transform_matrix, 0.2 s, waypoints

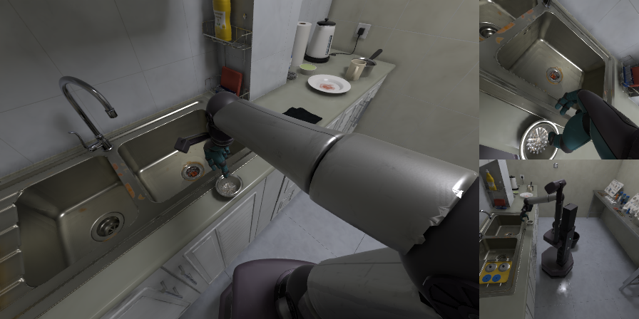R 362 227 901, -21 -23 -95, 76 58 -30, 45, tips 15 19 124, 25 81 126, 7 76 125, -10 40 66, -21 39 59. Base. Head 2 48. Camera 19 157 1334, 67 2 -74, 4 -100 0
matrix: -0.617 0.759 -0.207 0.362 0.785 0.577 -0.225 0.227 -0.052 -0.301 -0.952 0.901; gripper: 0.045; thumb: 0.015 0.019 0.124; index: 0.025 0.081 0.126; middle: 0.007 0.076 0.125; ring: -0.010 0.040 0.066; little: -0.021 0.039 0.059
base: 0.000 0.000 0.000
head: 0.036 0.839

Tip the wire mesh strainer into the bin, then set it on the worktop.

matrix: -0.682 0.713 -0.164 0.410 0.730 0.651 -0.208 0.269 -0.041 -0.262 -0.964 0.911; gripper: 0.042; thumb: 0.015 0.018 0.124; index: 0.024 0.076 0.125; little: -0.021 0.039 0.060
base: 0.001 0.000 -0.001
head: 0.028 0.839
